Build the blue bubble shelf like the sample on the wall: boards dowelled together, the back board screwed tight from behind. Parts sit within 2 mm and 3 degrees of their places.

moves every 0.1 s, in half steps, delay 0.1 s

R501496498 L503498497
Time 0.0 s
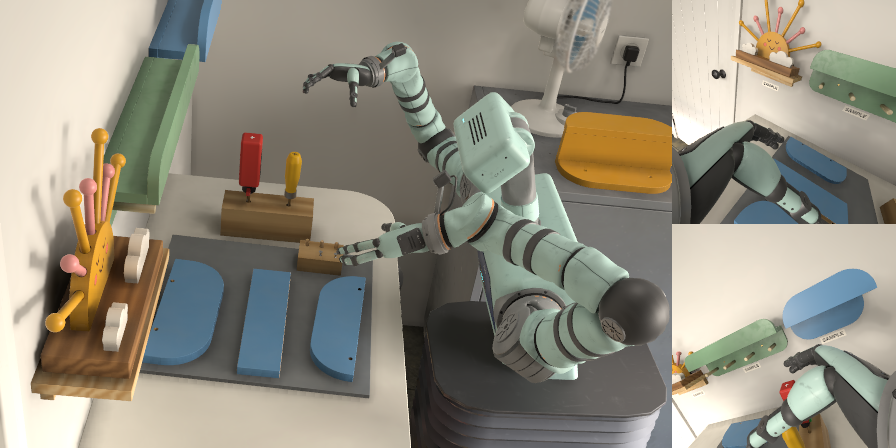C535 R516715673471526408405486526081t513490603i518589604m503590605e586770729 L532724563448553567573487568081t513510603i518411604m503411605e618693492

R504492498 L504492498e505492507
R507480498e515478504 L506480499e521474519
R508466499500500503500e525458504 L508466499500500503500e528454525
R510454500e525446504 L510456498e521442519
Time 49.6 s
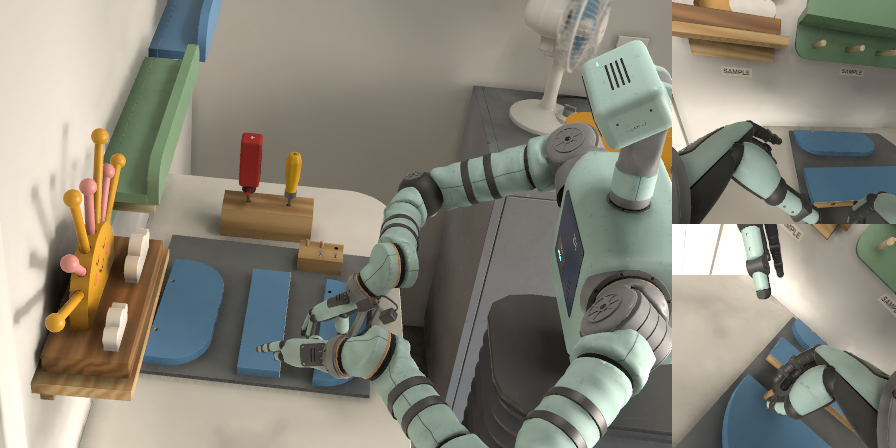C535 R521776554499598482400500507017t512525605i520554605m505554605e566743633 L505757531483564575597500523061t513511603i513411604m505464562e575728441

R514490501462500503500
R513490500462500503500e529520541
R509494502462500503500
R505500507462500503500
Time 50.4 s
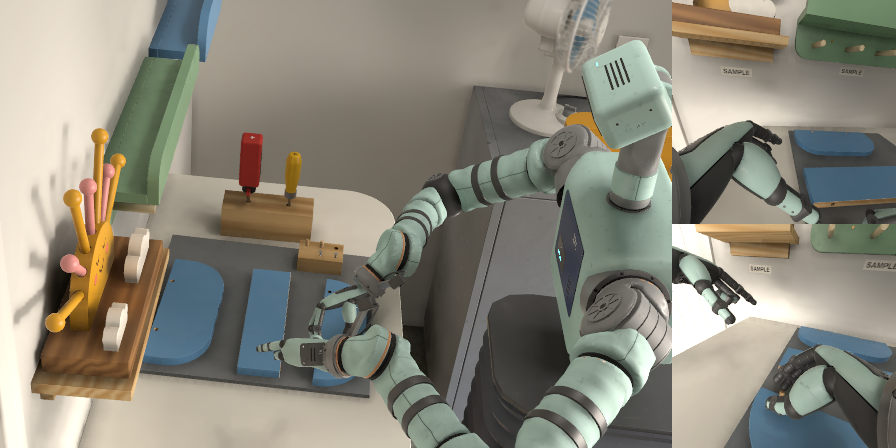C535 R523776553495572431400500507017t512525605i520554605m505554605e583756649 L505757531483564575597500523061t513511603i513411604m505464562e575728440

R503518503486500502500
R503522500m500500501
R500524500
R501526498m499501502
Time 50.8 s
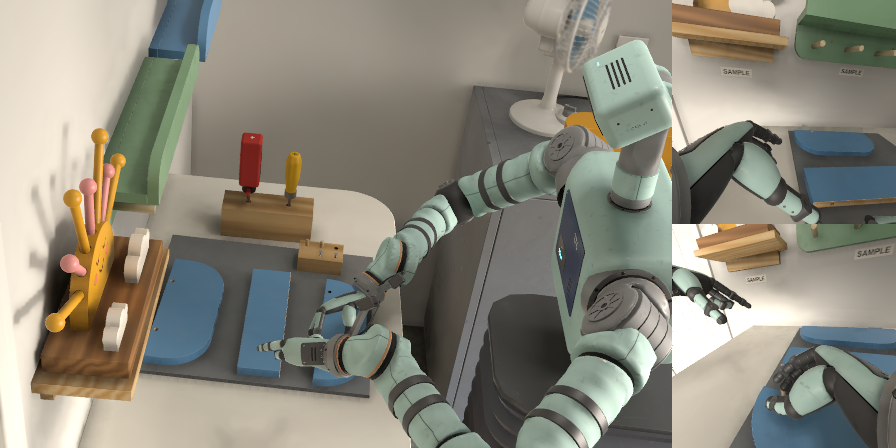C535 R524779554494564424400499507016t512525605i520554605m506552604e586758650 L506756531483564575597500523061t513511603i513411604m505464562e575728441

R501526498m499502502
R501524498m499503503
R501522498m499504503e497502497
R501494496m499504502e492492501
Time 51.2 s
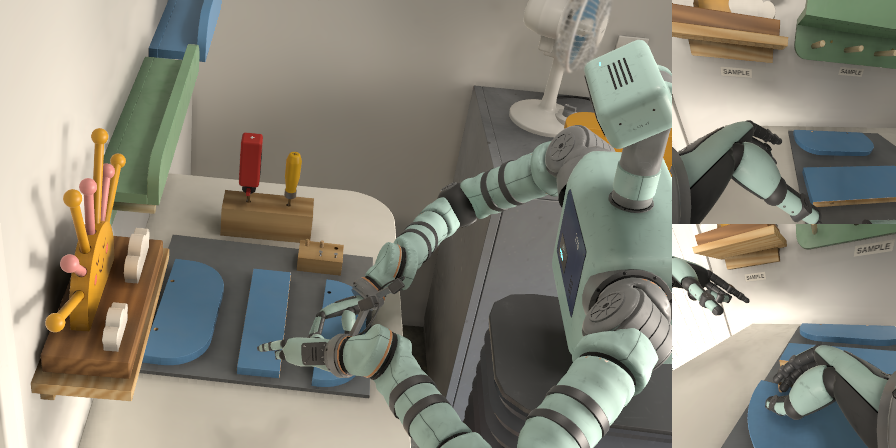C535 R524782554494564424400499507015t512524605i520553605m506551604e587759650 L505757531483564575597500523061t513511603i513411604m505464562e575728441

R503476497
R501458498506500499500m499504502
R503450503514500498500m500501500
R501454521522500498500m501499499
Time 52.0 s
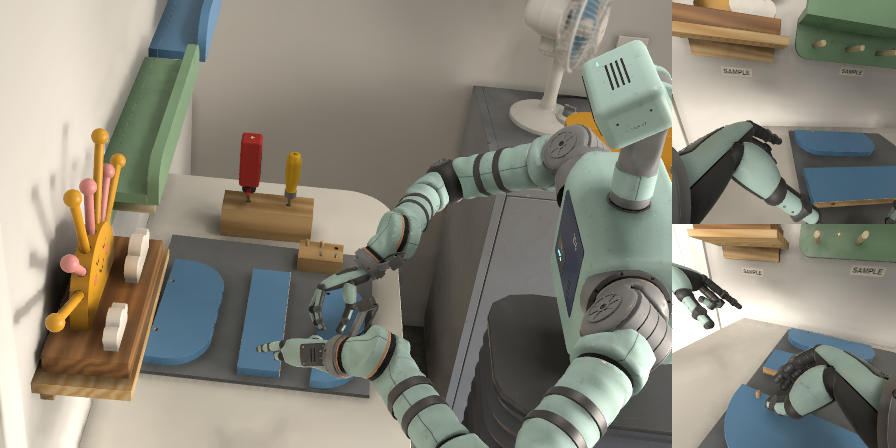C535 R523771567495581441400500508017t512524605i520553605m506554605e581744660 L505757531483564575597500523061t513511603i513411604m505464562e575728440

R497494600528500497500
R497496600528498497500
R495496599527498498500
R496494597527500498500
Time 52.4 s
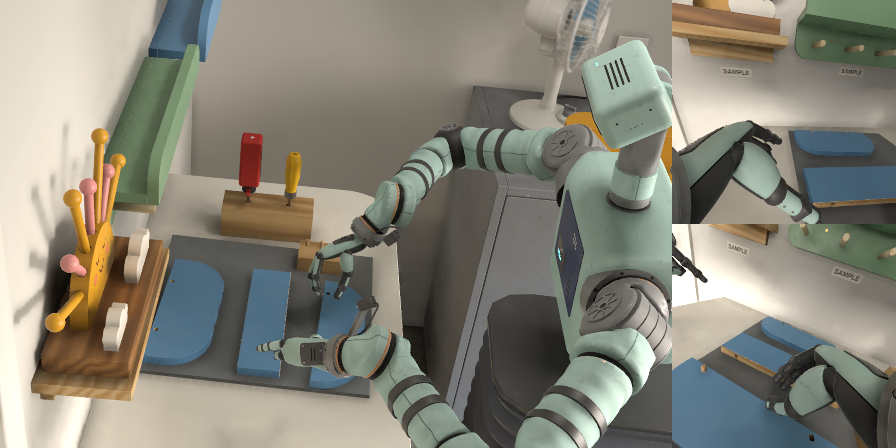C535 R522771590497591460400500507017t512524605i520554605m506554605e586732672 L505757531483564575597500523061t513511603i513411604m505464562e575728440

R498494598528500497500
R497496600528500497500
R495496599527502498500
R496496594527502498500
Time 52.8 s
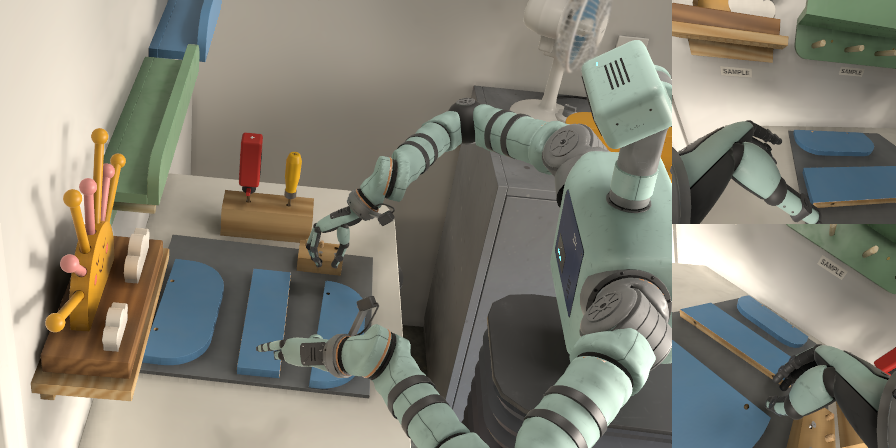C535 R520771613498598479400500507017t512524605i520554605m506554605e592722680 L505757531483564575597500523061t513511603i513411604m505464562e575728440

R498496588525500497500
R498496576522500498500
R498496557517500498500
R500496536510500500500
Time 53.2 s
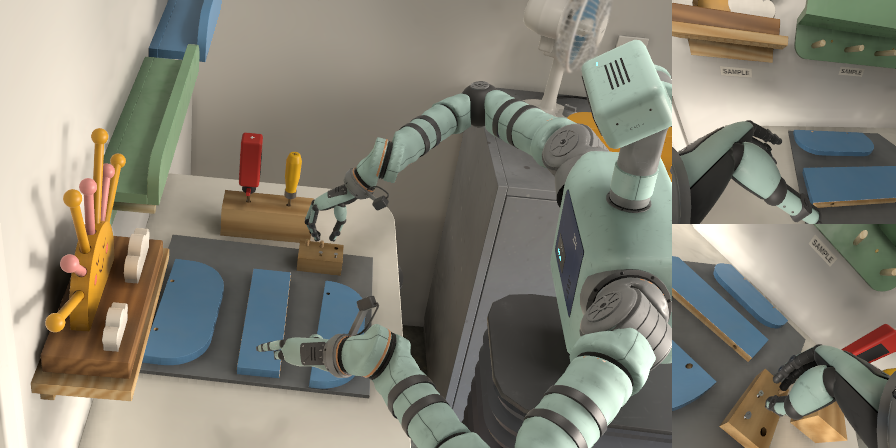C535 R519770632500600496400500507017t512524605i520554605m506554605e597716683 L505757531483564575597500523061t513511603i513411604m505464562e575728440

R502496514504500501500
hold
R501498498
hold
R501506498
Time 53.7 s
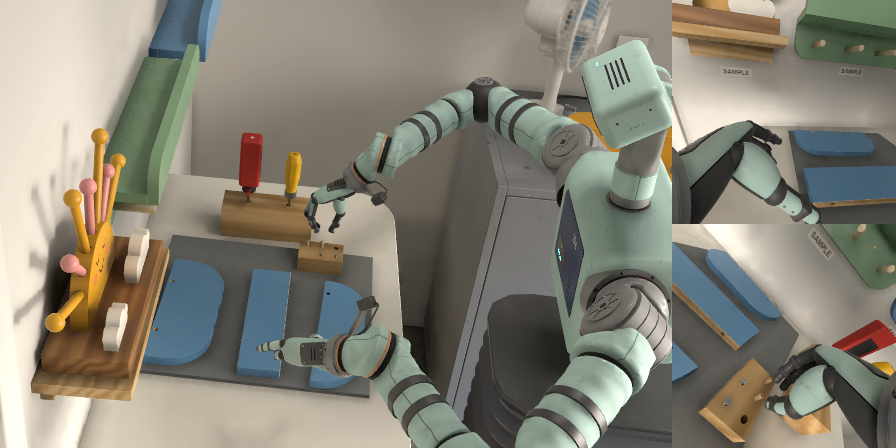C535 R519770635500600499400500507017t512524605i520554605m506554605e597715684 L505757531483564575597500523061t513511603i513411604m505464562e575728441

R503520497500502500500
R503528497
R501526496502502501500
R501522496
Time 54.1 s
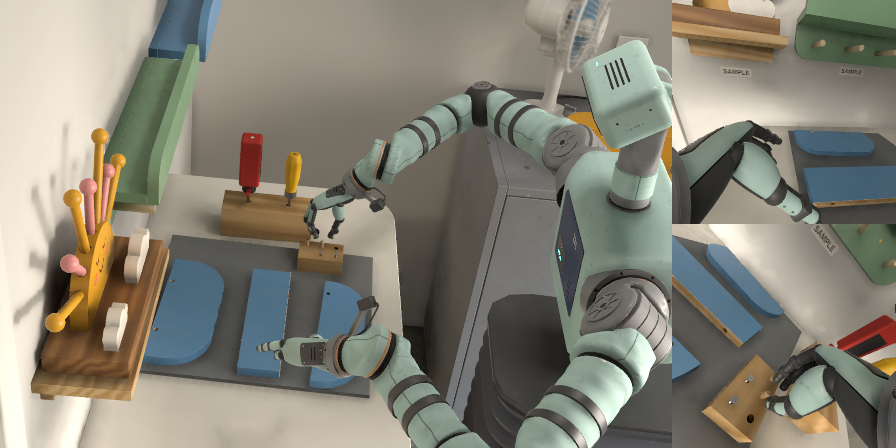C535 R519775635500600499400500508017t512524605i520554605m506554605e597719683 L505757531483564575597500523061t513511603i513411604m505464562e575728441

R503516497500502500500
R503508500
R503502500
hold
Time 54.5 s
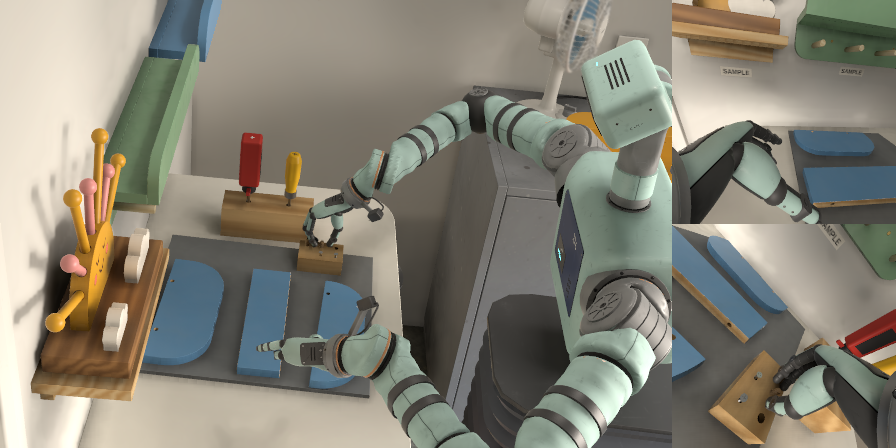C535 R519779634500600500400500509017t512524605i520554605m506554605e597721682 L505757531483564575597500523061t513511603i513411604m505464562e575728440

hold
hold
hold
R501496498
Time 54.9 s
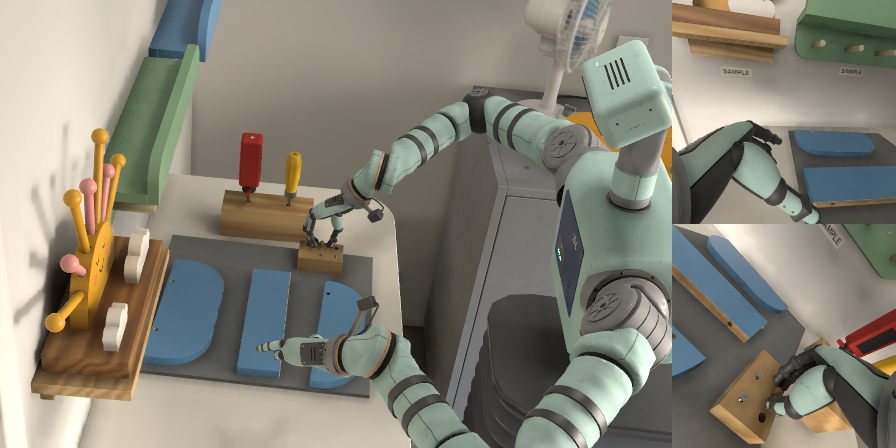C535 R519779634500600500400500509017t512524605i520554605m506554605e597721682 L505757531483564575597500523061t513511603i513411604m505464562e575728440

hold
R501496498
hold
hold
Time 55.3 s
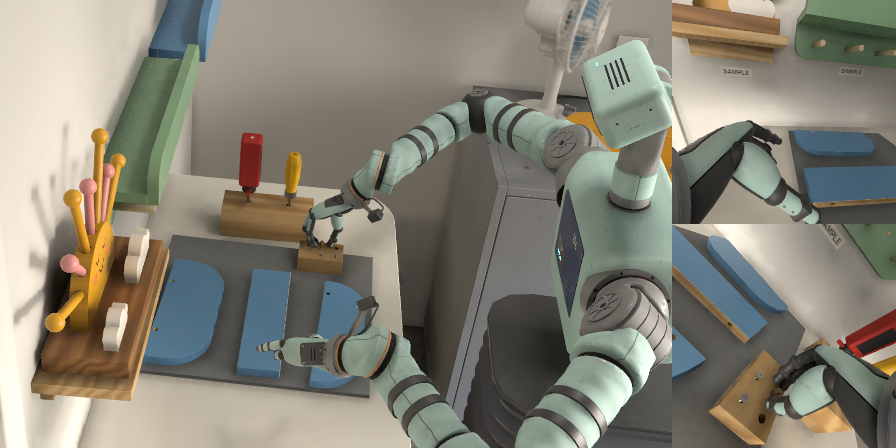C535 R519779634500600500400500509017t512524605i520554605m506554605e596721682 L505757531483564575597500523061t513511603i513411604m505464562e575728440

hold
hold
R503498503
hold
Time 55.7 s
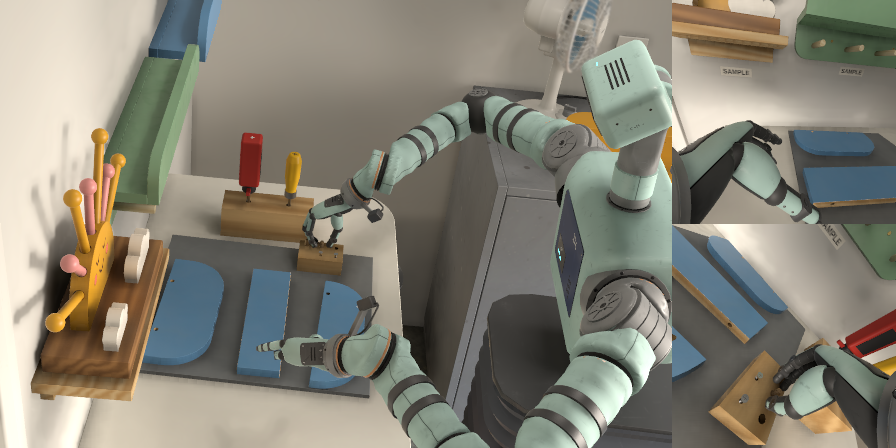C535 R519779634500600500400500509017t512524605i520554605m506554605e597721682 L505757531483564575597500523061t513511603i513411604m505464562e575728440

hold
hold
hold
hold
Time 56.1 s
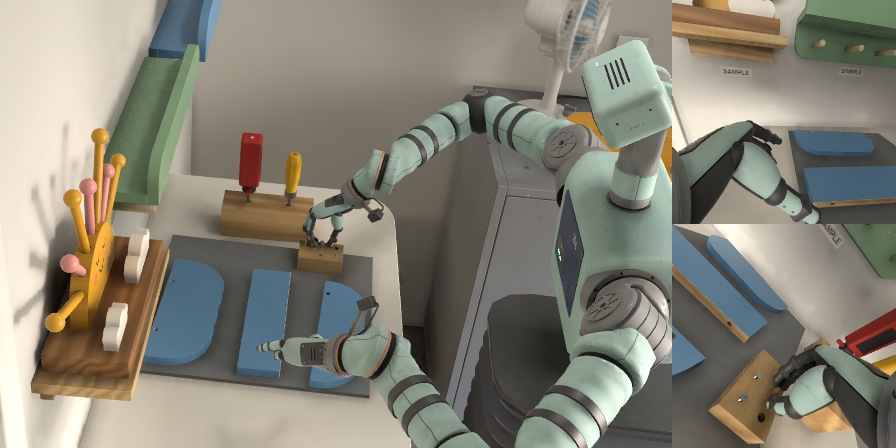C535 R519779634500600500400500509017t512524605i520554605m506554605e597721682 L505757531483564575597500523061t513511603i513411604m505464562e575728440

Rt500507500i500495500m500494500
hold
Rt500507500i500495500m500494500
Rt500507500i500495500m500494500
Rt500507500i500495500m500494500
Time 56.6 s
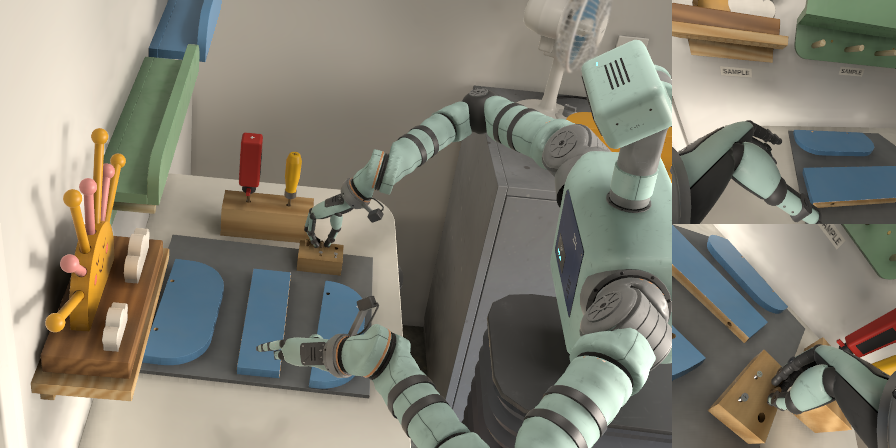C535 R519779634500600500400500509005t512531605i520549605m506548606e597721682 L505757531483564575597500523061t513511603i513411604m505464562e575728440

Rt500504499i500494500
Rt501505498i499498499m500498499
Rt501506498
R501494498
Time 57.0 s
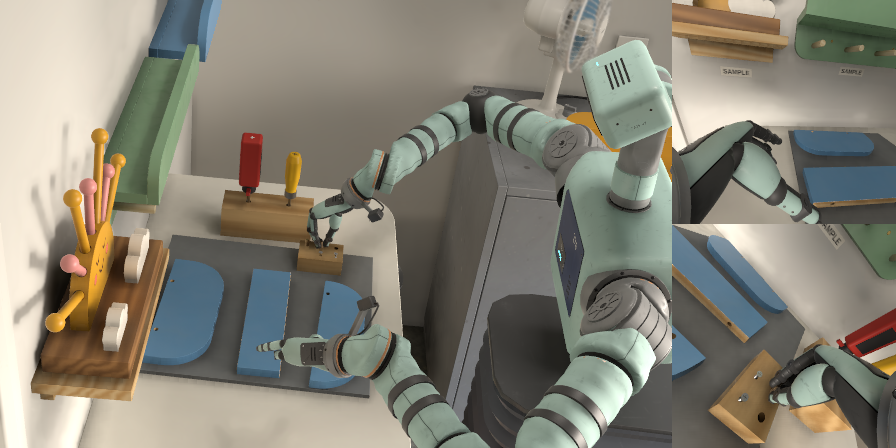C535 R519779634500600500400500509000t512533605i521546606m506544606e597721682 L505757531483564575597500523061t513511603i513411604m505464562e575728441

R501486498
R501476498
R503466497
R505464481e488482498
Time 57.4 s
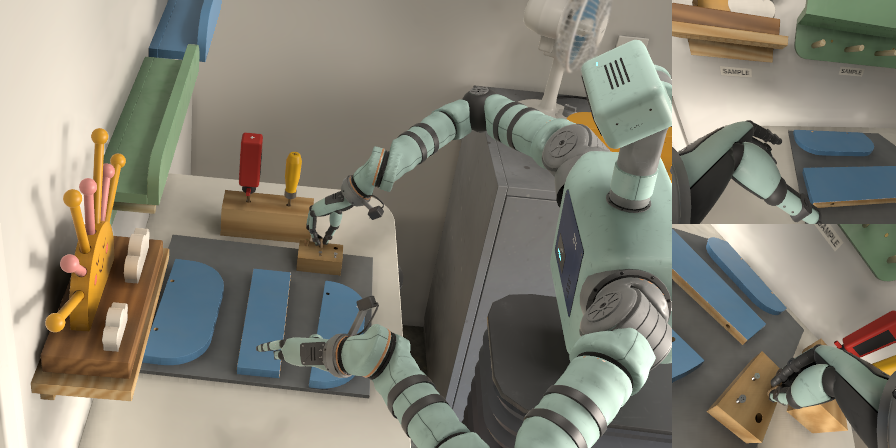C535 R519776634500600500400500509000t513534605i520548606m506545606e596719683 L505757531483564575597500523061t513511603i513411604m505464562e575728441

R508472458e476494488
R510486433e462512477
R512498415
R513504408
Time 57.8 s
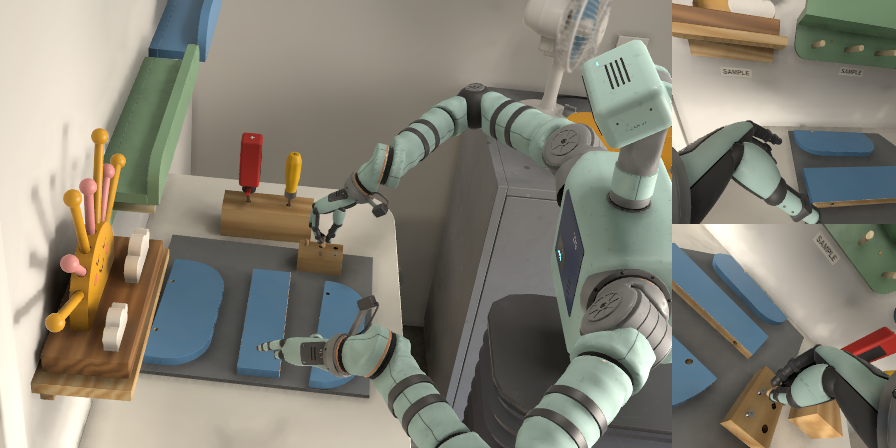C535 R521771623500600500400500510000t513534605i520548606m506545606e589720678 L505757531483564575597500523061t513511603i513411604m505464562e575728440

R513506410
R513508423
R509508443
R506512464
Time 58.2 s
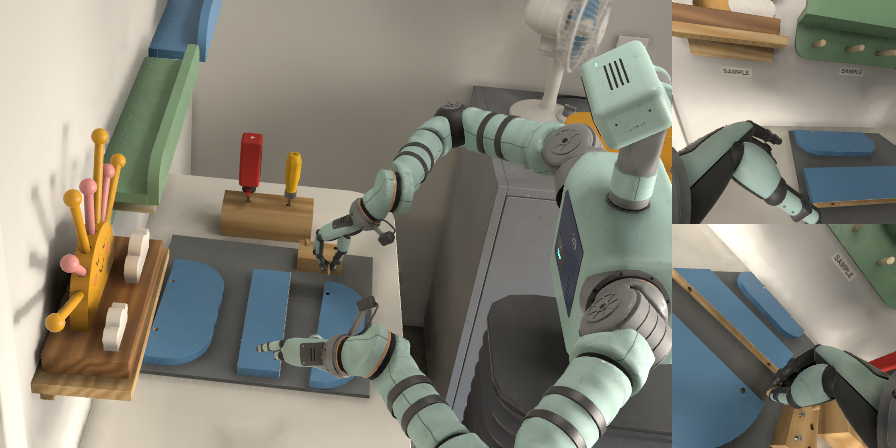C535 R523774605500600500400500510000t513534605i520548606m506545606e580727669 L505757531483564575597500523061t513511603i513411604m505464562e575728440

R505518484
R504514495
hold
Rt500504499
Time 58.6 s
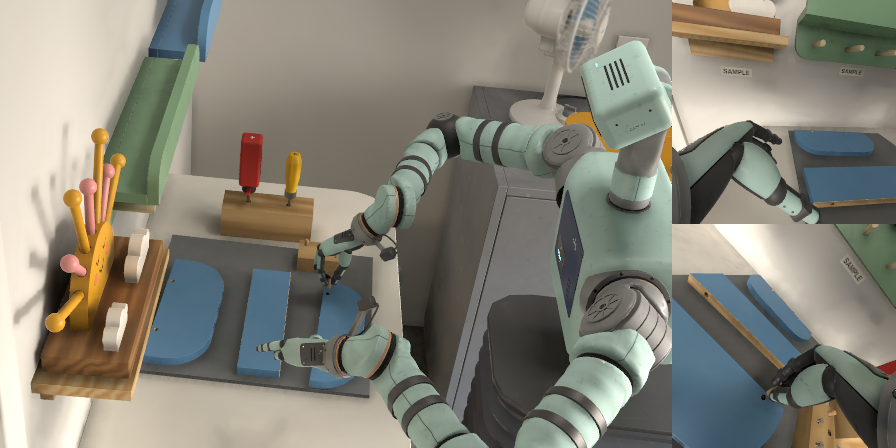C535 R523777601500600500400500509000t513534605i520548606m506545606e579729667 L505757531483564575597500523061t513511603i513411604m505464562e575728440

R503498500
hold
R502500501
R500506503
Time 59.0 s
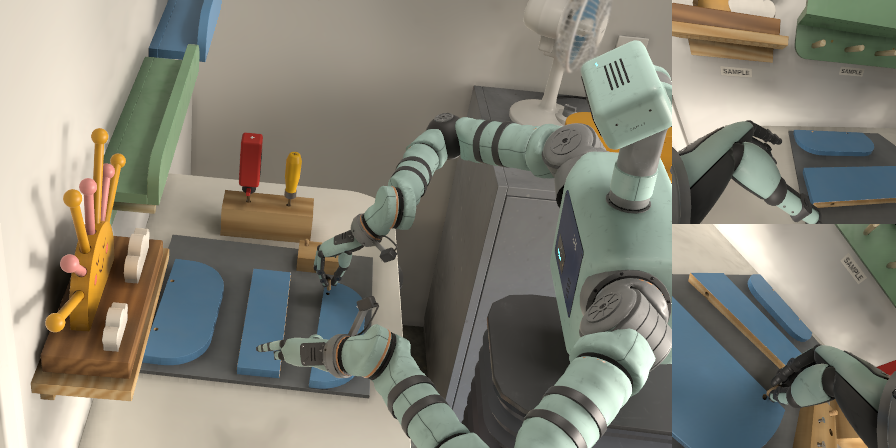C535 R523777601500600500400500509000t513534605i520548606m506545606e579729667 L505757531483564575597500523061t513511603i513411604m505464562e575728440

R502510504
R503508503
R503504500
hold
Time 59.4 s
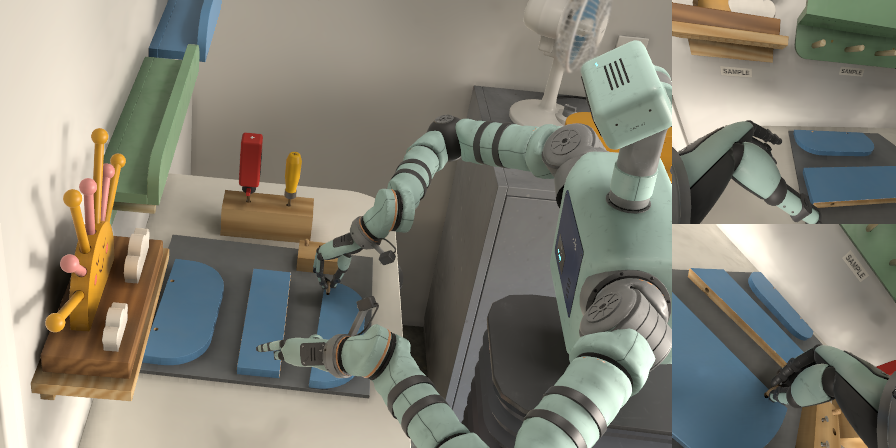C535 R523779602500600500400500509000t513534605i520548606m506545606e579731667 L505757531483564575597500523061t513511603i513411604m505464562e575728440

hold
hold
R502498501
R502500504
R502502504
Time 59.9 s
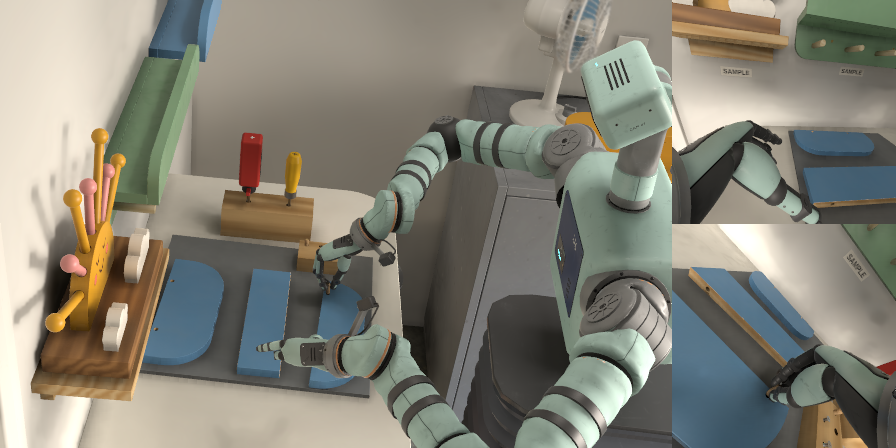C535 R523780602500600500400500509000t513534605i520548606m506545606e580731667 L505757531483564575597500523061t513511603i513411604m505464562e575728440

R502504501
R503504500
R503502500
hold
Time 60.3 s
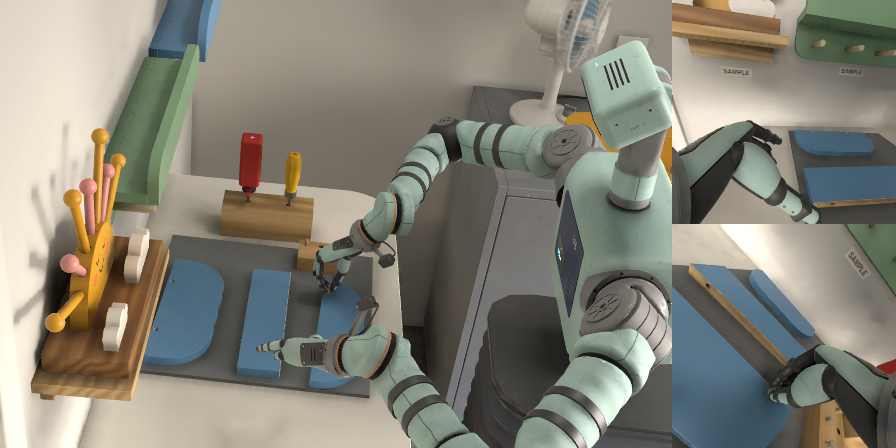C535 R523781602500600500400500509000t513534605i520548606m506545606e580731667 L505757531483564575597500523061t513511603i513411604m505464562e575728440

hold
Rt500503499
Rt500501500i500499500m500499500
Rt500499500i500501500m500501500
Rt500499500i500502500m500502500
Rt500498500i500502500m500503500
Rt500497500i500503500m500503500
Rt500493500i500505500m500506500
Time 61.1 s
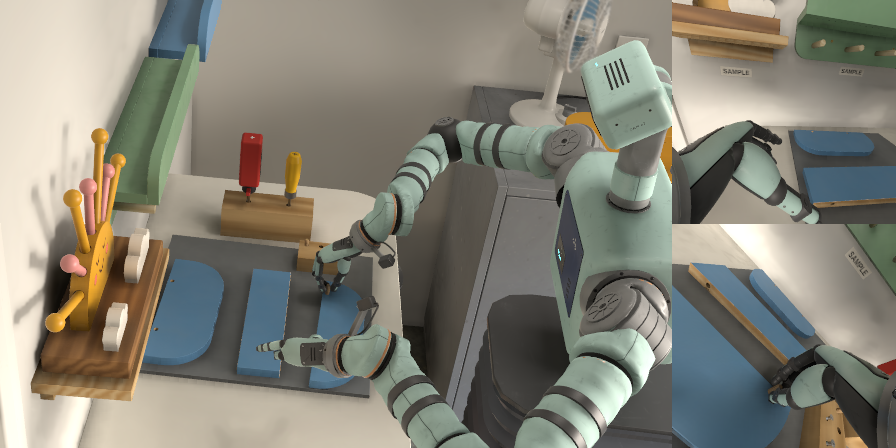C535 R523781602500600500400500509004t512532605i520550606m506547605e580732667 L505757531483564575597500523061t513511603i513411604m505464562e575728440

Rt500492500i500507500m500509500
Rt500494499i500504500m500507500
Rt500497499i499500500m500503500
Ri500498500
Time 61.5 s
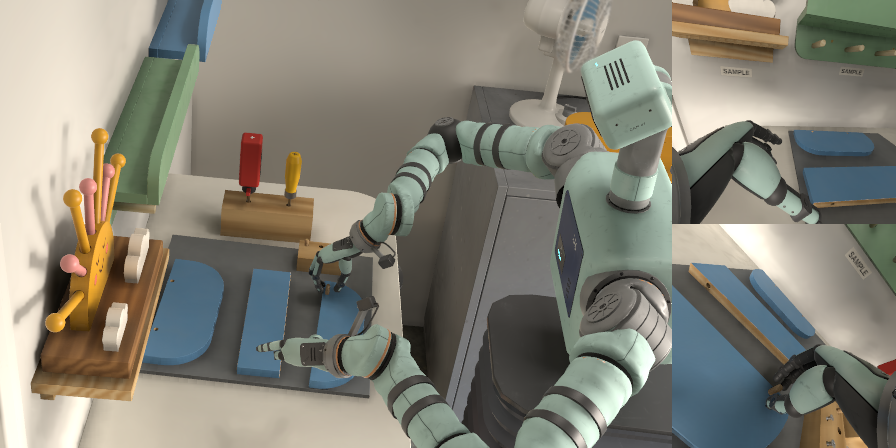C535 R523781602500600500400500509018t512525605i520555606m506555605e580732667 L505757531483564575597500523061t513511603i513411604m505464562e575728440

hold
hold
R502494501
R502488501497500500500
R503480503484500500500
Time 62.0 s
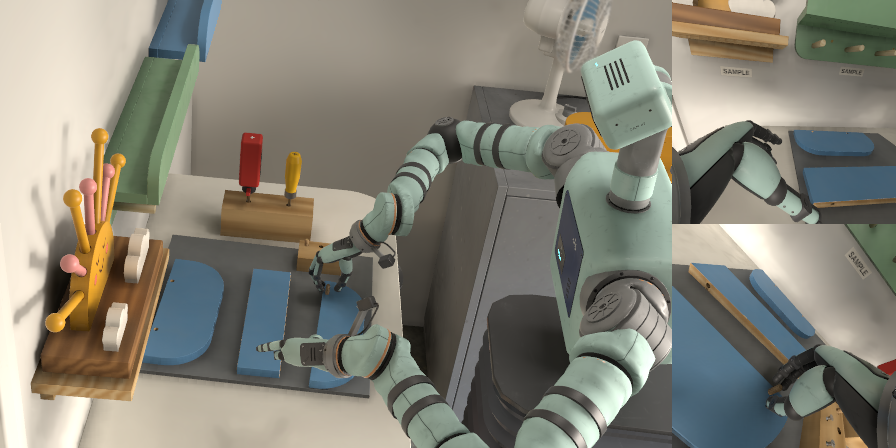C535 R523781602500600500400500509017t512525604i520554606m506554605e580731668 L505757531483564575597500523061t513511603i513411604m505464562e575728440

R503472503472500503500
R506476502465500505500
R510486500461500504500
R513490500461500504500
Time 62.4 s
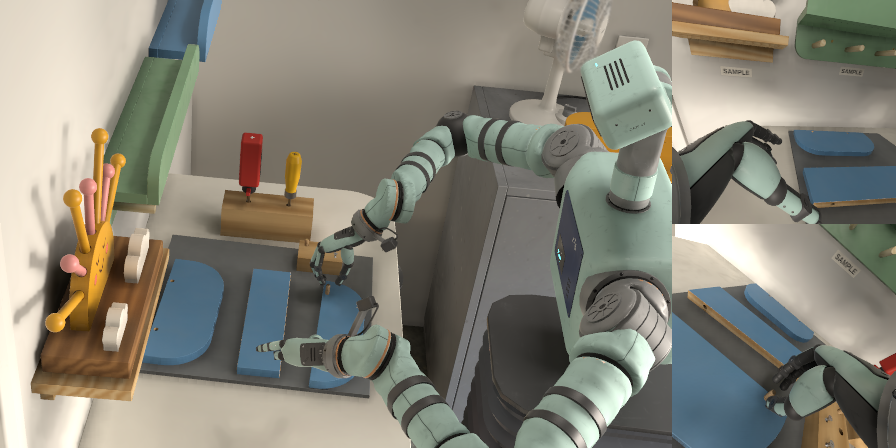C535 R524776602498598478400500509017t512525604i520554606m506554605e588730675 L505757531483564575597500523061t513511603i513411604m505464562e575728440

R513490500463500504500
R510492500463500504500
R507496501461500504500
R505500504461500504500
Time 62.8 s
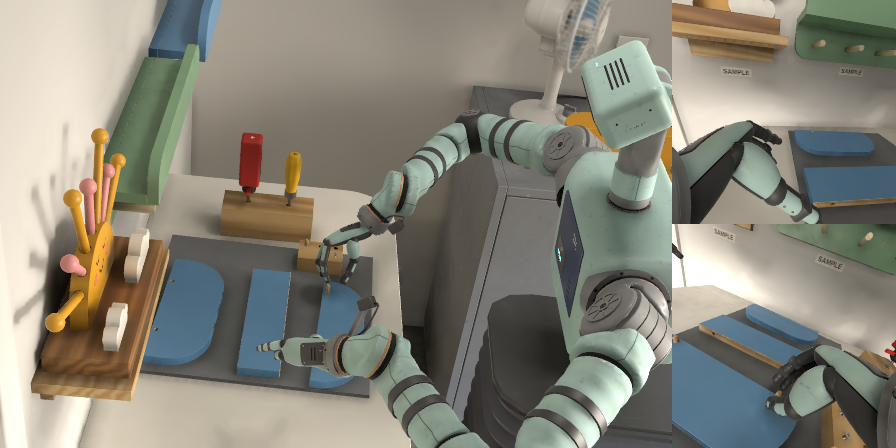C535 R526775601495587451400500510017t512525604i520554606m506554605e598732680 L505757531483564575597500523061t513511603i513411604m505464562e575728440

R503506505462500503500e536506513
R502510507463500504500
R503510505465500505500
R503504503478500502500
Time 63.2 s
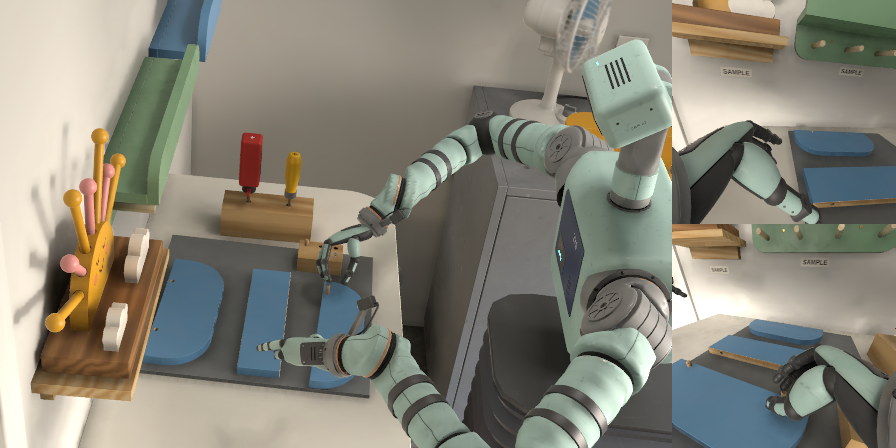C535 R526776601493570429400500509017t512525604i520554606m506554605e605734682 L505757531483564575597500523061t513511603i513411604m505464562e575728441

hold
hold
R501498498
hold
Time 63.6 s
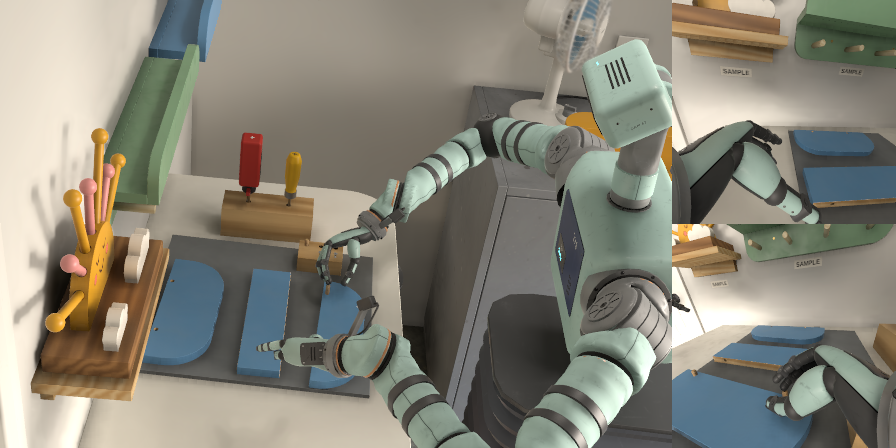C535 R526777601493565424400500510017t512525604i520554606m506554605e606735682 L505757531483564575597500523061t513511603i513411604m505464562e575728441

hold
R503502500
R500508500
R500512500
R503514500m499500500
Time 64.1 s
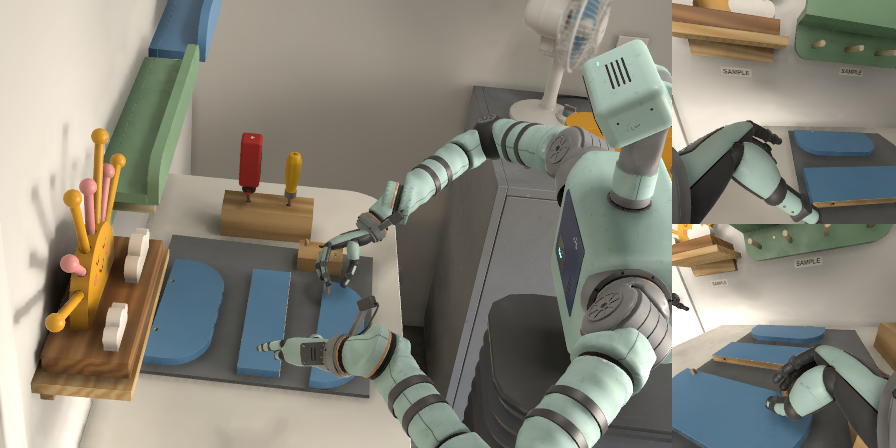C535 R526778601493565424400500509016t512525604i520554606m506553605e606736681 L505757531483564575597500523061t513511603i513411604m505464562e575728441

R503516500
R502520501m499501501
R502520501
R502520501m498502502
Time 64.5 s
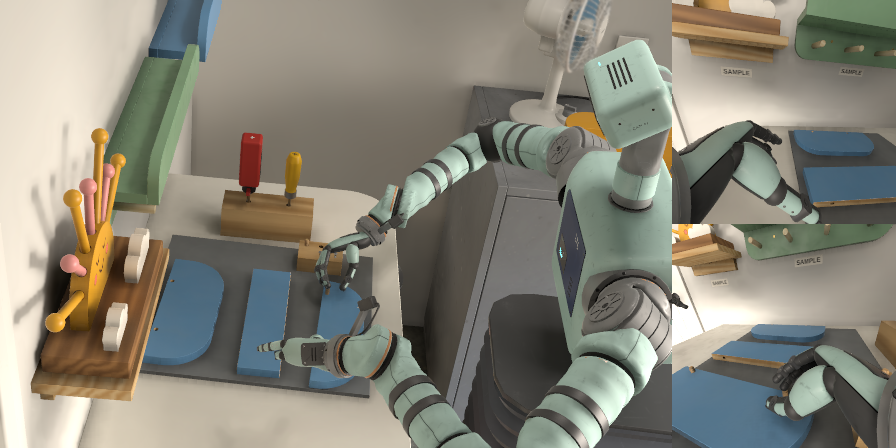C535 R526779601492565424400499509016t512525604i520554606m506552604e606737681 L506757531483564575597500523061t513511603i513411604m505464562e575728441

hold
R504516501
Rm498503503
hold
Rm498503504
R503512503m497504504
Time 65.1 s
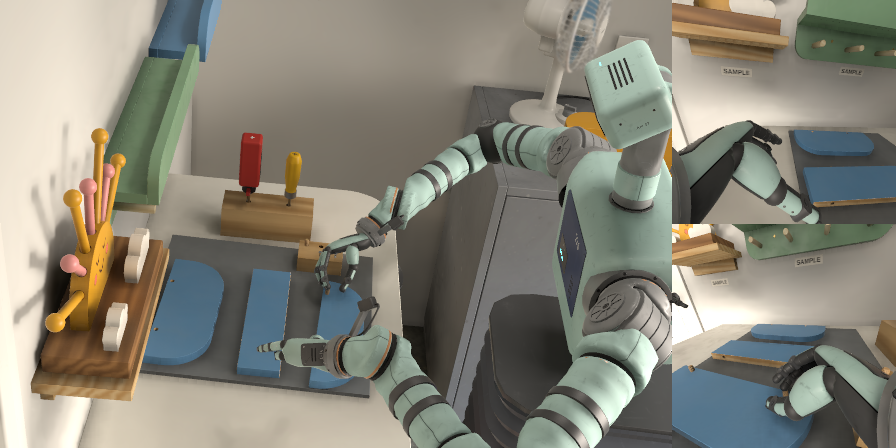C535 R526780601492565424400498509016t512525604i520554606m506552604e606737681 L505757531483564575597500523061t513511603i513411604m505464562e575728441

R503500503 L495502506500496500500
R503486500 L490508510498490499500
R500470500508500496500 L484512513496486499500
R497458500515502497500m500501500 L483514515497486500500
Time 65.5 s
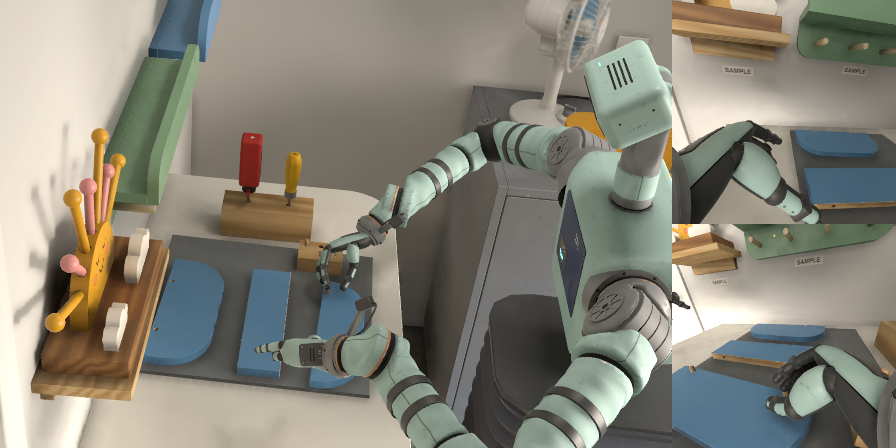C535 R526778601493566425400500510017t512525604i520554606m503555607e605735682 L503759532480565573596499527061t513511603i513411604m505464562e573731444

R484464507517512498500m502498498 L486516514497484500500
R469476516512522497500 L484516513496482499500
R460488524510528498500 L483516515497484497500
R453498529506532499500 L482518516498484499500
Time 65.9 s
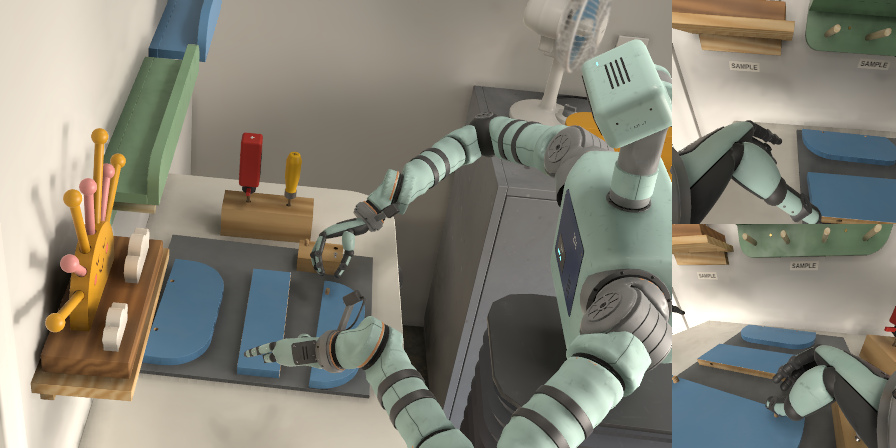C535 R520772604486574434402501521017t512525604i520554606m505554606e602735680 L499763535471567568592500539061t513511603i513411604m505464562e570738451

R452504528503532500500 L482518516497482500500
R455504528504532498500 L482518513496482499500
R455502528504534498500 L482518513496484499500
R453502527503534500500 L483518515497484500500e484516539
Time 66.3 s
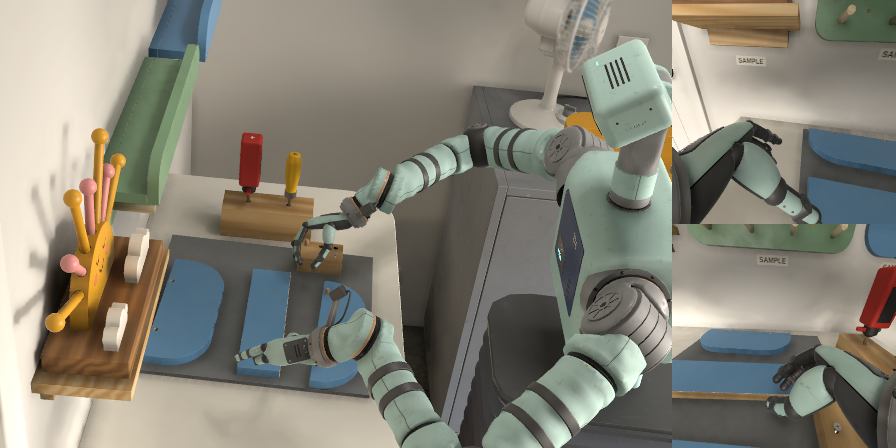C535 R509773611472576441410501544017t512525604i520554606m505554606e598741675 L494767538464569563586499550061t513511603i513411604m505464562e567744459

R454502525503532500500 L483520515498484499500
R456502526504532498500e468514472 L484522513498484499500
R457502525504530498500 L487528510498486499500
R461502523503528500500 L491532508497490500500
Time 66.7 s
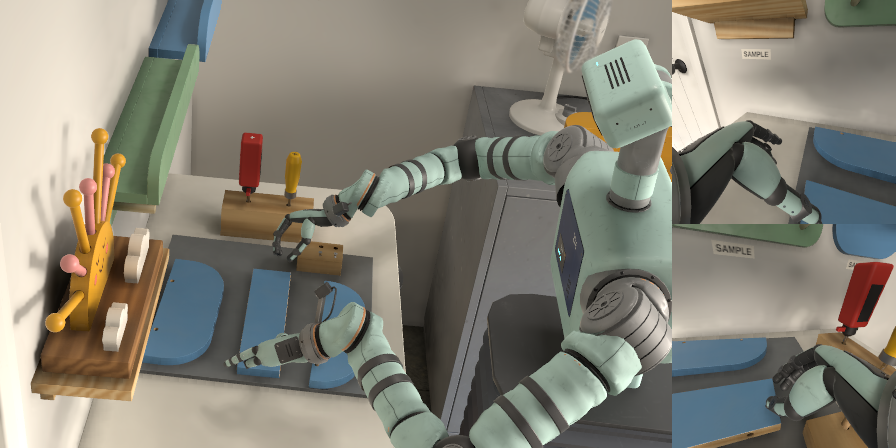C535 R498775618460578451424501564017t512525604i520554606m505554606e591744669 L490773541457570557580500560061t513511603i513411604m505464562e565748467

R468500518503522500500 L497528503
R480500512503516500500 L503520500
R492498504502510501500 L503510500
R499496502502504501500
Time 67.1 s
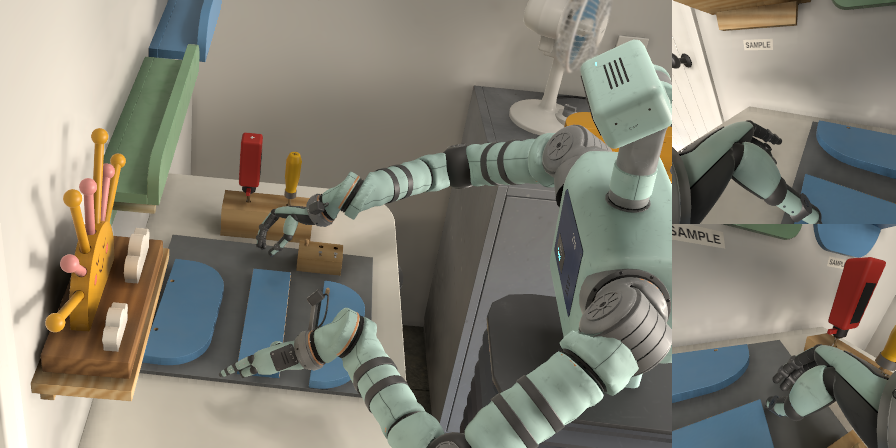C535 R491775622454579459434501575017t512525604i520554606m505554606e588746665 L488779542456571555578500563061t513511603i513411604m505464562e566750470

hold
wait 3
L501496498
hold
L501496498
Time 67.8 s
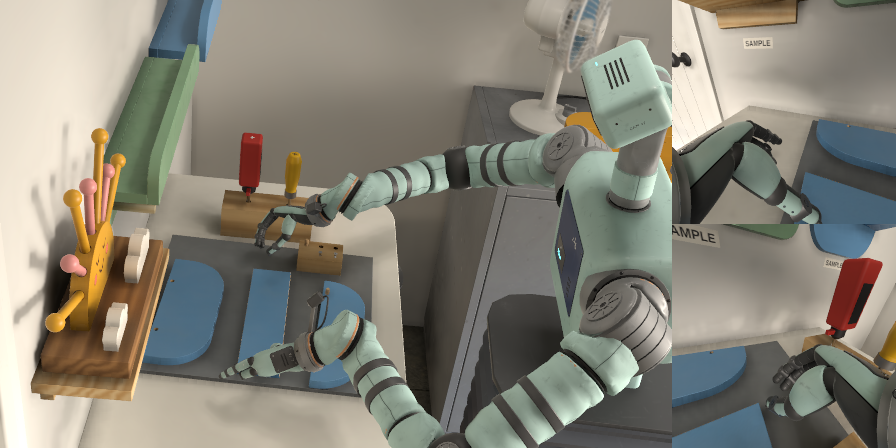C535 R491775622453579460435500576017t512525604i520554606m505554606e588746665 L488779542455571555578500563061t513511603i513411604m505464562e566750469

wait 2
Rt504502500i500504500
Rt523511498i501520501m500510503
Rt539527487i502546492m500536503
Rt540541474i502556481m499560491
Rt521549464i501545479m498558483
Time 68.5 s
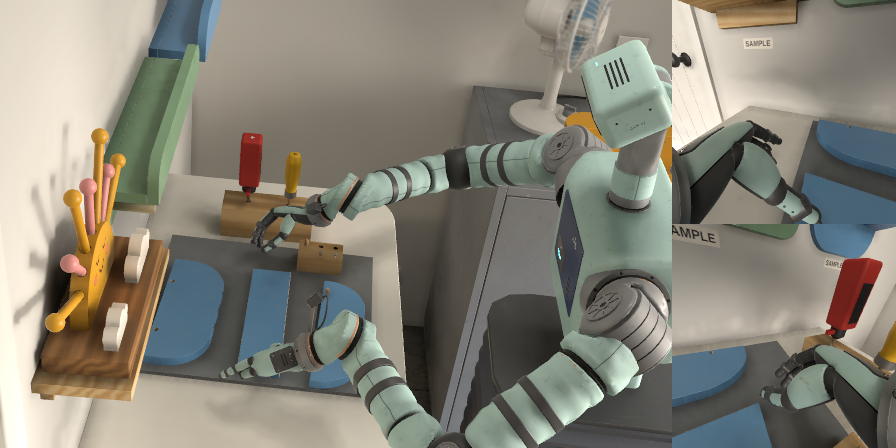C535 R491775622453579460435500576027t541538600i522583605m505574610e588746665 L488779542456571555578500563061t513511603i513411604m505464562e566750469

Rt499542466i500523485m498538482
Rt490526479i500509492m499518488
Rt494509493i498499500m500505496
Rt496496504i494482513m499484510
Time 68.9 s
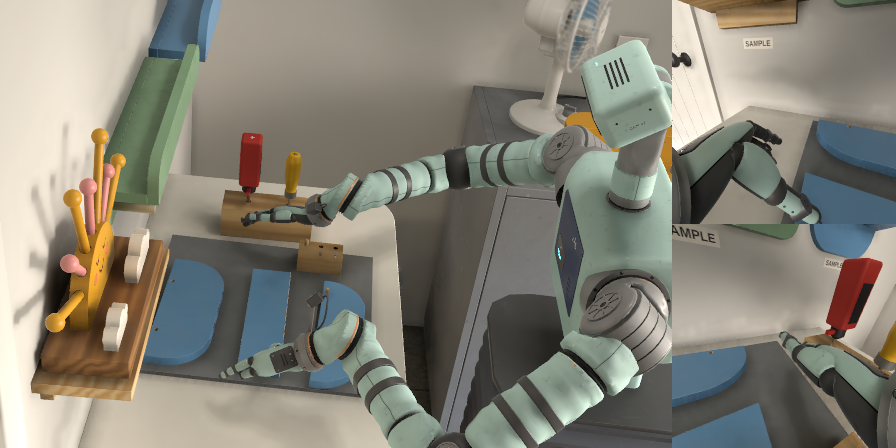C535 R491775622453579460435500576023t552585563i523616586m504624591e588746665 L488779542456571555578500563061t513511603i513411604m505464562e566750469

Rt494482511i492453522m499442513
Rt484470510i494433517m501418486
Rt474462502i498439506m502431464
Rt476468494i500463498m503465461
